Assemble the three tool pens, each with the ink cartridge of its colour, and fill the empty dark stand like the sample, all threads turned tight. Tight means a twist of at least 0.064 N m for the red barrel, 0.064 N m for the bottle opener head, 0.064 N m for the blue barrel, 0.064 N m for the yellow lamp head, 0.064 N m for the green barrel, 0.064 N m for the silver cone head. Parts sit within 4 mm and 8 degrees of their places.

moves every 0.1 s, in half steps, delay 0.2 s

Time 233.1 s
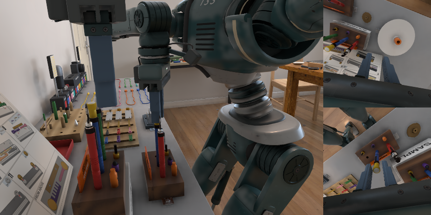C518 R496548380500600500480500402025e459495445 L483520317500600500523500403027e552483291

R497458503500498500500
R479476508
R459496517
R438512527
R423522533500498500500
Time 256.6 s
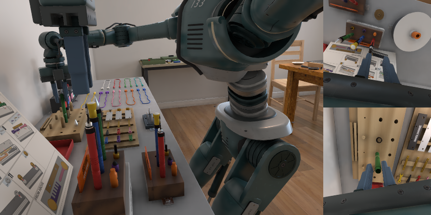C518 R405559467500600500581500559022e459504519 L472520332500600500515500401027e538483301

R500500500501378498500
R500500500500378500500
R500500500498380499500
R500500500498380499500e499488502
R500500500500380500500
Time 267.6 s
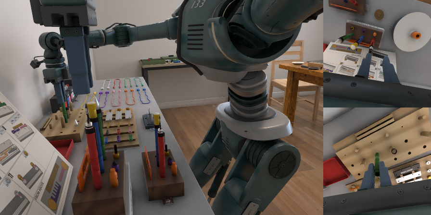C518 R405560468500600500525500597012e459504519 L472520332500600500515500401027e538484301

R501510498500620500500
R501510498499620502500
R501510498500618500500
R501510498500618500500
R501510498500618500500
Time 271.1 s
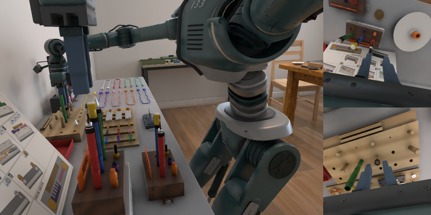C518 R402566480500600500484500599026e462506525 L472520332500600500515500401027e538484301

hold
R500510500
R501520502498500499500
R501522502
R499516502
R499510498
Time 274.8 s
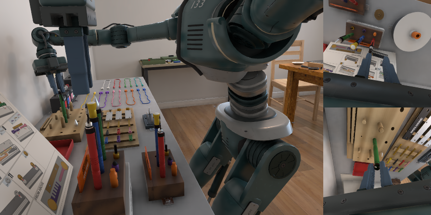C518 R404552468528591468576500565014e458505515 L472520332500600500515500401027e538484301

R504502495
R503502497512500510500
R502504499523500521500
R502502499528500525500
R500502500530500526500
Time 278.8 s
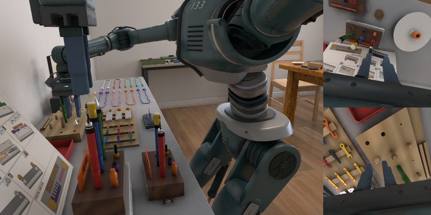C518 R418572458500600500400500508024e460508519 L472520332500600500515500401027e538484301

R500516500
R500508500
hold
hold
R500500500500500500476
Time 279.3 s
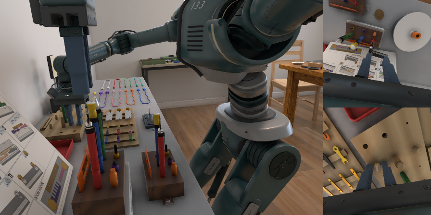C518 R418579458500600500400500508024e460511518 L472520332500600500515500401027e538484301

hold
hold
hold
hold
hold
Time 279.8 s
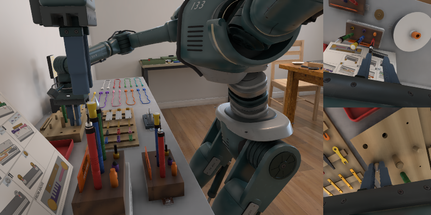C518 R418580458500600500400500508012e460512518 L472520332500600500515500401027e538484301

R500480500500474500500
R500460500500444500500
R498442501499416498500
R498430501499396498500
R494424505501388498500
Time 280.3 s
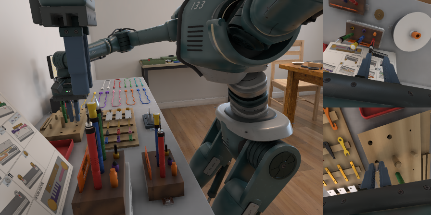C518 R417572458500600500404500471011e460508519 L472520332500600500515500401027e538484301

R492424506500386500500
R486426512499386498500
R477432520501386498500
R462452530501386498500
R452476536501390498500
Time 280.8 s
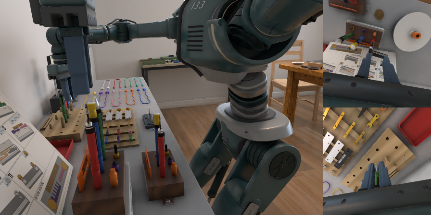C518 R415554460500600500467500406011e460500520 L472520332500600500515500401027e538484301

R454492534498410499500
R467496528498434499500
R483498516500462500500
hold
hold
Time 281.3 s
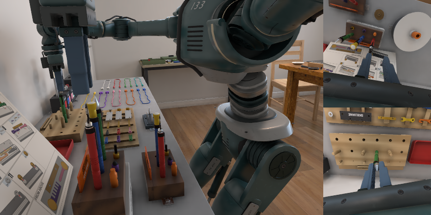C518 R405549468501600500545499411011e459497520 L472520332500600500515500401027e538484301

hold
R496504499
R496506499
R498508499
R498506499
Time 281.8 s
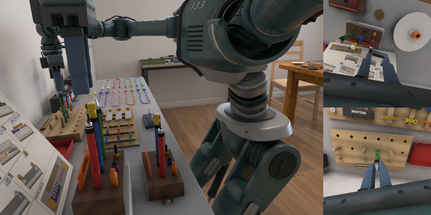C518 R404549468500600500548500412011e459497519 L472520332500600500515500401027e538484301

R500506500
R500504500
R500504500
hold
R500502500
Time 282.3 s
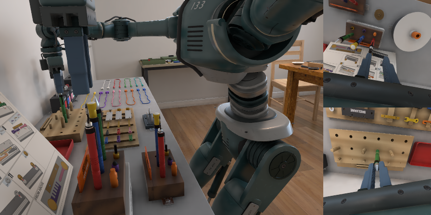C518 R404551468500600500547500412011e459498519 L472520332500600500515500401027e538484301

R500502500
R500504500
hold
hold
R502506501502518501500
R504508501502542501500
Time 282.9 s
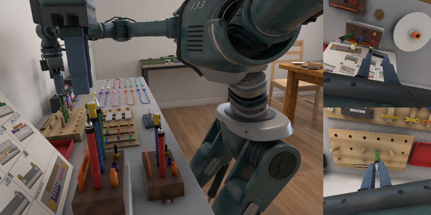C518 R404551468500600500548499412011e459499519 L472520332500600500515500401027e538484301

R502508501502576501500
R499508502500602500500e499498502
R499508502502614501500e501496502
R501508502502616501500
R501508502502616501500
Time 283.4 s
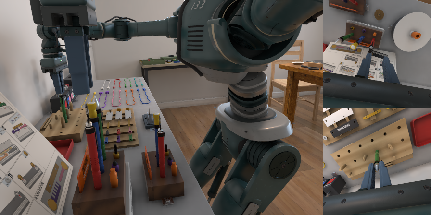C518 R404551468500600500488500401011e459498519 L472520332500600500515500401027e538484301

R499508502502616501500
R499510502502618501500
R499510502502618501500
R499508502502616501500
R499508502500616500500
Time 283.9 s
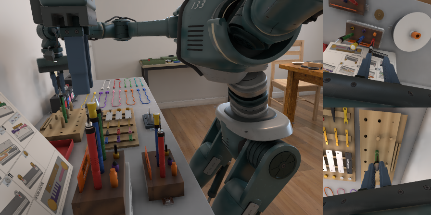C518 R404551468500600500407500462011e459498519 L472520332500600500515500401027e538484301

R500510500501616502500
R500510500501616502500
R500510500502616501500e499498502
R499510502500618500500
R499510502502618501500
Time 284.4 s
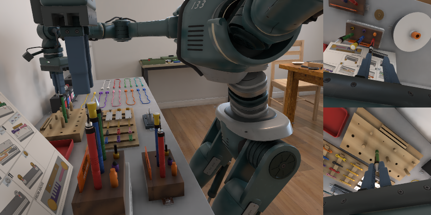C518 R404551468500600500429500570011e459498519 L472520332500600500515500401027e538484301

R499510502502618501500
R499510502502616501500
R499510502501616502500
R499510502501616502500
R499510502502618501500
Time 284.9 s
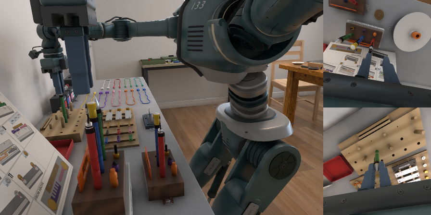C518 R404551468500600500517500599011e459498519 L472520332500600500515500401027e538484301

R499510502500618500500
R499510502500616500500
R499510502502616501500
R500510500502616501500e500498500
R500510500502618501500e500496500
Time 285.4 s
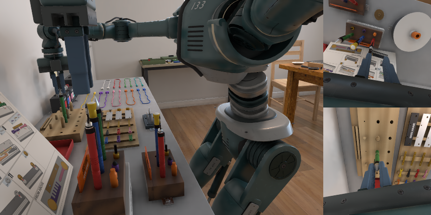C518 R404551468500600500595500533011e459499520 L472520332500600500515500401027e538484301

R499510502500610500500
R499510502500570500500
hold
hold
hold
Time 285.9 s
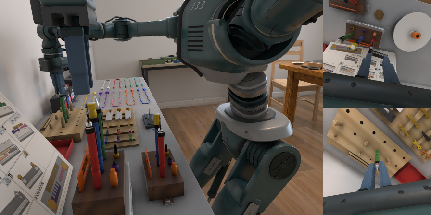C518 R404551468500600500587500451011e459498519 L472520332500600500515500401027e538484301

R499504502500502500510
R499502502500494500500
R500500500500450500500
R500498500501406498500
R500498500501384498500
R500500500498380499500
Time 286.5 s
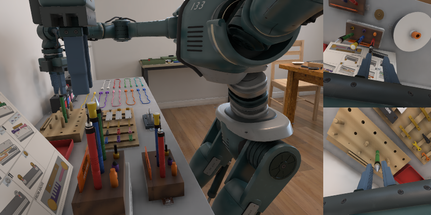C518 R404552468500600500593500464021e459499519 L472520332500600500515500401027e538484301

R500500500498380499500
R500500500498380499500
R500500500501380498500
R500500500501378498500
R500500500498378499500
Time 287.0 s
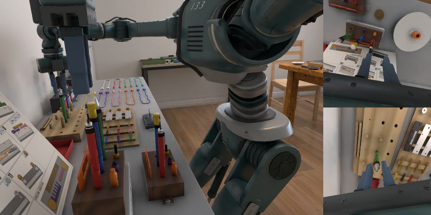C518 R404551468500600500575500566021e459499520 L472520332500600500515500401027e538484301

R500500500498380499500
R500500500498380499500
R498500499500380500500e499494502
R500500500500380500500
R500500500499380498500
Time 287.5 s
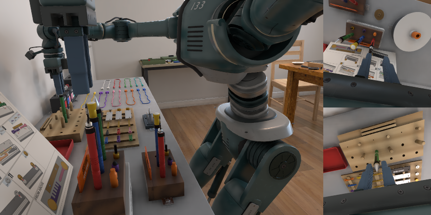C518 R404551468500600500473500596021e459499519 L472520332500600500515500401027e538484301

R500502500499378498500
R500500500500380500500
R500500500500380500500
R500500500499380498500
R500500500499380498500
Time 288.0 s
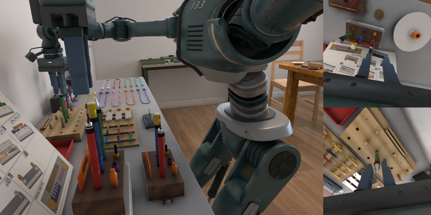C518 R404551468500600500402500518021e459498519 L472520332500600500515500401027e538484301

R500500500498380499500
R500500500500378500500
R500500500500378500500
R500500500501380498500
R500500500499380498500
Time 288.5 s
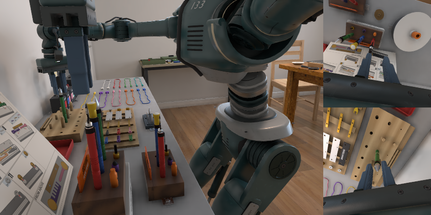C518 R404551468500600500440500420021e459499519 L472520332500600500515500401027e538484301

R500500500499380498500
R500500500498388499479e499494502
R500500500500430500500
R500500500500474500500
hold
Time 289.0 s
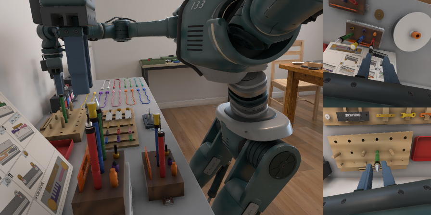C518 R404551468500600500544500410018e459498519 L472520332500600500515500401027e538484301

R500502500500504500500
R500504500500520500500
R500508500500542500500
R500510500502574501500
R500510500502602501500
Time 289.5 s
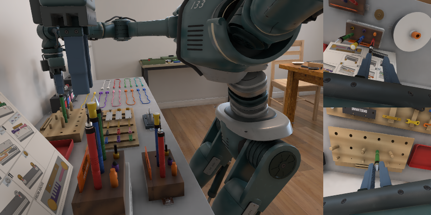C518 R404551468500600500545500411012e459498519 L472520332500600500515500401027e538484301

R499510502500616500500
R499510502500618500500
R499510502502618501500
R500510500502618501500
R499510502502618501500
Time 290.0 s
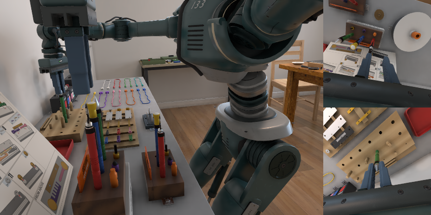C518 R404551468500600500464500407012e459499519 L472520332500600500515500401027e538484301

R499510502502618501500
R499510502502618501500e501498502
R500510500501618502500
R499510502501620502500
R499510502502620501500
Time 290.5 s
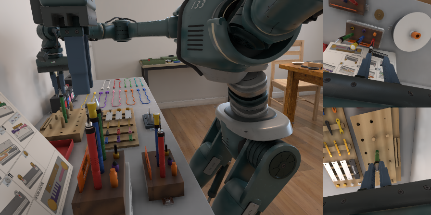C518 R404551468500600500400500499012e459498519 L472520332500600500515500401027e538484301

R499510502500618500500
R499510502502618501500
R499510502502618501500
R499510502502618501500
R499510502502618501500
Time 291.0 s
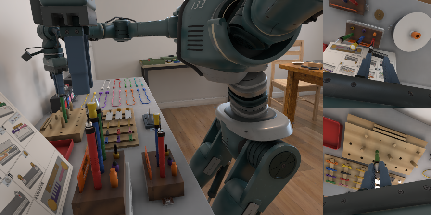C518 R404552468500600500443500582012e459499519 L472520332500600500515500401027e538484301

R499510502502618501500
R500510500502618501500e501496502
R500510500502618501500
R499510502502618501500
R499510502502618501500
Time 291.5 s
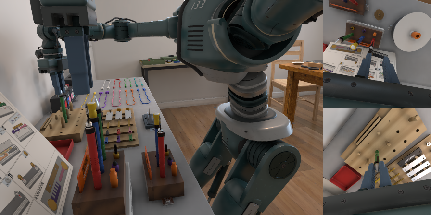C518 R404552468500600500545500589012e459499519 L472520332500600500515500401027e538484301

R499510502502620501500
R499510502502618501500
R499510502502618501500
R499510502502610501500
R499510502502570501500
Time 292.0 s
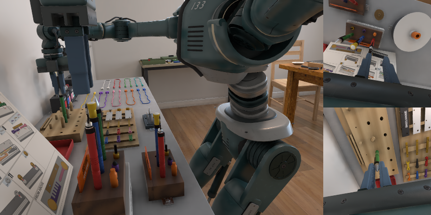C518 R404552468500600500600500502012e459499519 L472520332500600500515500401027e538484301

R500510500500528500500
hold
hold
R499506502500500500510
R499502502500492500500
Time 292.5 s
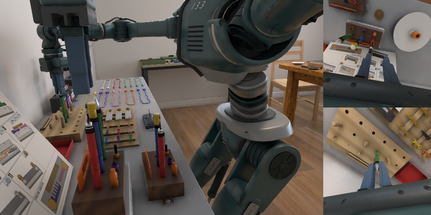C518 R404552468500600500587500451012e459499519 L472520332500600500515500401027e538484301

R500500500500450500500
R500498500500406500500
R500498500500384500500
R500500500499380498500
R500500500499380498500
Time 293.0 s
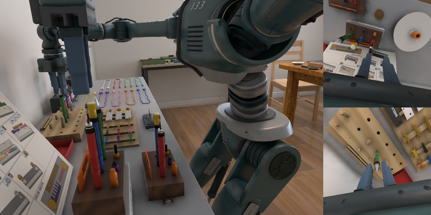C518 R404552468500600500599500485022e459499519 L472520332500600500515500401027e538484301

R500500500500380500500
R500500500500380500500
R500500500499380498500
R500500500499380498500
R500500500498380499500e498492501
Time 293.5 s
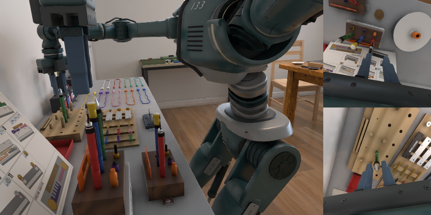C518 R404552468500600500558500582022e459499519 L472520332500600500515500401027e538484301

R500500500500378500500
R498500499500380500500
R500502500498380499500
R500502500499380498500
R500500500501380498500
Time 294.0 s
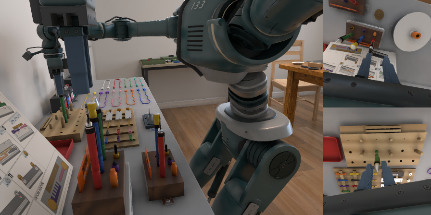C518 R404552468500600500443500582022e459499519 L472520332500600500515500401027e538484301

R500500500500380500500
R500500500498380499500
R500500500499380498500
R500500500499380498500
R500500500498380499500
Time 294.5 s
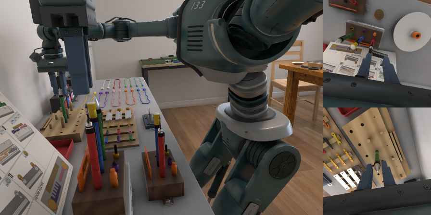C518 R404552468500600500400500496022e459499519 L472520332500600500515500401027e538484301

R500500500498378499500
R500500500500378500500
R500500500501380498500
R500500500501380498500
R500500500498380499500
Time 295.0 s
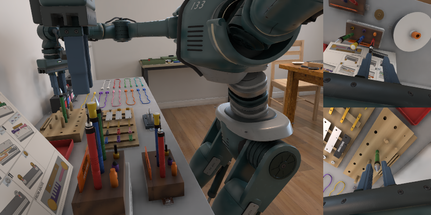C518 R404552468500600500460500408022e459499520 L472520332500600500515500401027e538484301

R500500500498388499479e499494502
R500500500500430500500
R500500500500474500500
R500500500
hold
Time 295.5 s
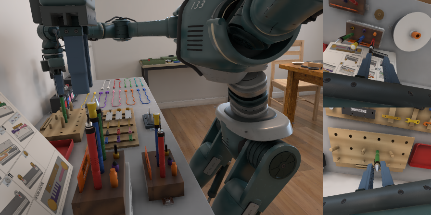C518 R404552468500600500552500415013e459498520 L472520332500600500515500401027e538484301

hold
R500502500500502500500 L499500504
R500504500500518500500 L491500524498504506500
R500508500500542500500 L481500549498510512500
R500510500502574501500 L471498577497516518500
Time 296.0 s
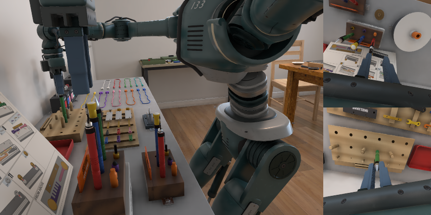C518 R404552468500600500552500415011e459498520 L472520333499600500515500401027e538484301

R500510500502602501500 L463498595497520522500
R499510502500616500500 L458500604499520525500
R499510502500618500500 L458500606501520525500e452470521
R499510502500618500500 L458498606503522526500e448470526
R499510502502618501500 L458496606503522526500e445470529
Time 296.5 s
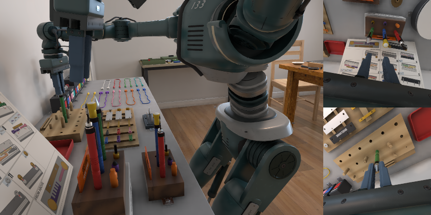C518 R404552468500600500474500403011e459499519 L463520356480598500498499400027e529479304

R500510500502618501500 L458500606505520525500e442474535
R500510500502618501500 L460504607505520525500e440478538
R499510502501618502500 L460508607505520525500e437486542
R499510502501618502500 L459512609507522525500e436490546
R499510502500618500500 L458516606507522525500e438494546
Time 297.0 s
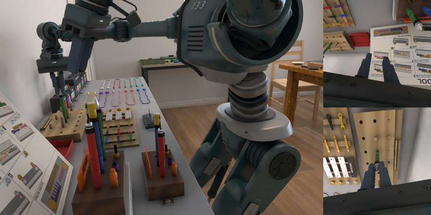C518 R404552468500600500403500477011e459499519 L452520384459591508479500402027e513472313

R499510502500618500500 L460520605507520525500
R500510500502618501500 L460520605510520524500
R500510500502618501500e502498499 L460520605512520522500
R499510502502618501500e499496502 L460520605512520522500
R499510502502618501500 L460520607511520524500
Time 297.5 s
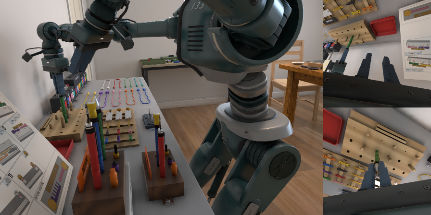C518 R404552468500600500434500575011e459500519 L442525413444579524461500408027e496471327

R499510502502618501500 L460520605512520522500
R499510502501618502500 L459524602513520521500
R499510502501618502500 L455536595511518518500
R499510502500618500500 L451550586510514516500e460554563
R499510502500618500500 L448566570507508511500
